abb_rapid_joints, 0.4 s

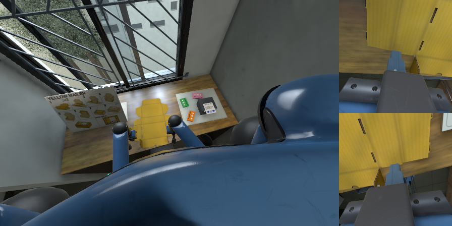R joints -22 -17 114 0 -97 31, 313 -122 44, 0 1 -100, -16 -99 -1, 0. L joints -10 -11 109 1 -98 0, 362 165 45, 0 -1 -100, -16 -99 1, 0. Torso joints 709. Base. Camera 87 -20 864, 43 -14 -89, -31 -95 0
T_ROB_R: MoveAbsJ [-21.5,-16.7,113.6,0.3,-96.7,31.1], vmax, fine, tool0;
T_ROB_R: g_MoveTo 0.0;
T_ROB_L: MoveAbsJ [-9.7,-10.9,108.9,0.5,-97.9,0.3], vmax, fine, tool0;
T_ROB_L: g_MoveTo 0.0;
Set_torso [709.2];
Set_base [0.0,0.0,0.0];

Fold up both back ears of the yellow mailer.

T_ROB_R: MoveAbsJ [-11.8,-6.4,102.4,0.0,-95.8,21.3], vmax, fine, tool0;
T_ROB_L: MoveAbsJ [-7.5,1.8,93.7,-0.1,-95.5,-2.0], vmax, fine, tool0;
T_ROB_L: g_MoveTo 0.3;
